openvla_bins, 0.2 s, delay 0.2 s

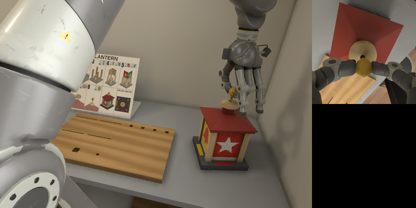R 253 -31 682, -5 89 46, 28 45 -85, 19, tips 0 -23 157, 30 95 177, 0 19 159, -30 95 176. Camera 537, 5 -88 -46

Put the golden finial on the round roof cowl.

128 131 130 128 128 128 7 128 128 128 128 128 128 128 128 128 128 128 128
